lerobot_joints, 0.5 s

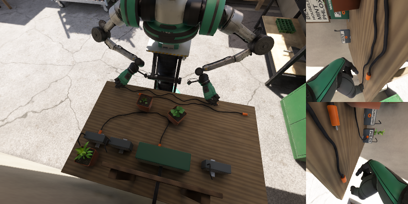R joints 4 57 -63 133 -31 -108 47, 267 -306 54, 0 -80 -60, 100 -1 1, 20, tips 15 23 124, 15 72 126, 6 44 74, -10 40 66, -21 39 60. L joints 10 72 -70 134 -24 -101 59, 260 368 48, 0 80 -60, -100 -1 -1, 20, tips 15 -22 124, 15 -71 125, 6 -43 74, -10 -40 66, -21 -39 60. Torso joints 342. Base. Camera 795 106 837, -48 -15 -86, -24 97 -3
{"right_j1.pos": 4.1, "right_j2.pos": 57.4, "right_j3.pos": -62.9, "right_j4.pos": 132.8, "right_j5.pos": -30.9, "right_j6.pos": -107.8, "right_j7.pos": 47.1, "right_grip.pos": 21, "right_thumb_x.pos": 14.8, "right_thumb_y.pos": 22.6, "right_thumb_z.pos": 124.2, "right_index_x.pos": 14.8, "right_index_y.pos": 72.0, "right_index_z.pos": 125.9, "right_middle_x.pos": 6.5, "right_middle_y.pos": 43.6, "right_middle_z.pos": 74.4, "right_ring_x.pos": -9.7, "right_ring_y.pos": 40.4, "right_ring_z.pos": 66.1, "right_little_x.pos": -21.4, "right_little_y.pos": 39.3, "right_little_z.pos": 59.5, "left_j1.pos": 9.5, "left_j2.pos": 72.1, "left_j3.pos": -69.9, "left_j4.pos": 133.7, "left_j5.pos": -23.6, "left_j6.pos": -100.8, "left_j7.pos": 59.0, "left_grip.pos": 20, "left_thumb_x.pos": 15.0, "left_thumb_y.pos": -22.4, "left_thumb_z.pos": 124.0, "left_index_x.pos": 15.0, "left_index_y.pos": -70.8, "left_index_z.pos": 125.3, "left_middle_x.pos": 6.1, "left_middle_y.pos": -43.4, "left_middle_z.pos": 74.2, "left_ring_x.pos": -9.8, "left_ring_y.pos": -40.0, "left_ring_z.pos": 65.9, "left_little_x.pos": -21.1, "left_little_y.pos": -38.8, "left_little_z.pos": 60.0, "t1.pos": 341.7, "forward.pos": 0.0, "left.pos": 0.0, "turn_left.pos": 0.0}

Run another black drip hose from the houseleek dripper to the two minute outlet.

{"right_j1.pos": 3.2, "right_j2.pos": 56.4, "right_j3.pos": -64.1, "right_j4.pos": 130.0, "right_j5.pos": -32.0, "right_j6.pos": -105.6, "right_j7.pos": 48.5, "right_grip.pos": 13, "right_thumb_x.pos": 15.4, "right_thumb_y.pos": 26.6, "right_thumb_z.pos": 123.7, "right_index_x.pos": 15.3, "right_index_y.pos": 66.7, "right_index_z.pos": 124.8, "right_middle_x.pos": 6.5, "right_middle_y.pos": 43.6, "right_middle_z.pos": 74.5, "right_ring_x.pos": -9.8, "right_ring_y.pos": 40.4, "right_ring_z.pos": 66.2, "right_little_x.pos": -20.7, "right_little_y.pos": 39.4, "right_little_z.pos": 58.7, "left_j1.pos": 11.3, "left_j2.pos": 70.8, "left_j3.pos": -73.2, "left_j4.pos": 130.5, "left_j5.pos": -24.5, "left_j6.pos": -99.2, "left_j7.pos": 60.7, "left_grip.pos": 14, "left_thumb_x.pos": 15.5, "left_thumb_y.pos": -25.4, "left_thumb_z.pos": 123.5, "left_index_x.pos": 15.5, "left_index_y.pos": -66.5, "left_index_z.pos": 124.8, "left_middle_x.pos": 6.3, "left_middle_y.pos": -43.4, "left_middle_z.pos": 74.1, "left_ring_x.pos": -9.9, "left_ring_y.pos": -40.0, "left_ring_z.pos": 65.8, "left_little_x.pos": -20.8, "left_little_y.pos": -39.2, "left_little_z.pos": 59.7, "t1.pos": 342.5, "forward.pos": 0.1, "left.pos": -0.1, "turn_left.pos": 0.0}
